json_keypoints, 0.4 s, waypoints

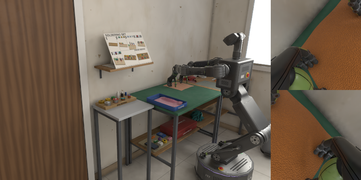R 674 -160 23, -20 -6 -98, 94 25 -21, 60, tips 15 9 125, 21 84 126, 4 84 125, -13 85 122, -28 87 109. L 656 41 22, -19 4 -98, -97 14 19, 60, tips 15 -9 125, 21 -84 125, 4 -84 125, -13 -85 122, -27 -86 109. Base. Camera -853 1781 711, 74 -59 -31, -62 -78 0
{"right": {"points": [698.3, -153.1, 140.0, 636.0, -170.3, 31.2, 711.7, -150.2, 14.2], "thumb": [14.7, 8.7, 124.5], "index": [20.9, 83.7, 125.6], "middle": [3.9, 84.1, 125.1], "ring": [-12.6, 84.5, 122.0], "little": [-27.6, 86.9, 109.4]}, "left": {"points": [679.0, 36.1, 140.1, 617.7, 46.4, 30.0, 695.2, 35.4, 14.7], "thumb": [14.9, -9.5, 124.6], "index": [21.0, -84.4, 125.3], "middle": [3.7, -84.0, 125.5], "ring": [-12.5, -84.9, 121.9], "little": [-27.3, -86.5, 109.1]}, "base": [0.0, 0.0, 0.000]}

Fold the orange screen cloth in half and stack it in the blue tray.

{"right": {"points": [697.8, -153.2, 137.4, 634.6, -170.6, 29.1, 710.6, -150.5, 11.5], "thumb": [14.8, 8.8, 124.5], "index": [20.8, 84.3, 125.6], "middle": [4.0, 84.6, 125.5], "ring": [-12.5, 84.7, 122.0], "little": [-27.6, 86.9, 108.7]}, "left": {"points": [678.0, 36.2, 137.1, 616.3, 46.6, 27.1, 694.2, 35.5, 11.6], "thumb": [15.0, -9.7, 124.6], "index": [21.0, -84.5, 125.3], "middle": [4.7, -84.9, 125.3], "ring": [-12.6, -85.1, 121.9], "little": [-27.3, -85.9, 109.2]}, "base": [0.0, -0.2, -0.001]}
